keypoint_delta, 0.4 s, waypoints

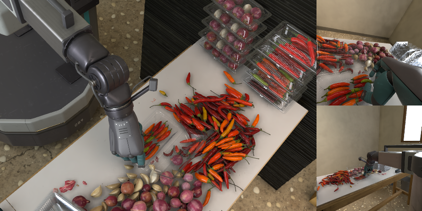R 25 787 344, 27 96 11, 11 8 -99, 5, tips 18 31 104, 18 65 105, 7 36 87, -9 31 77, -18 32 69. Camera 1423, 7 85 52, 100 -8 0

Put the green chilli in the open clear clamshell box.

R493447507498498520503501477t498485502i498515501m500500499r500500500l500500500
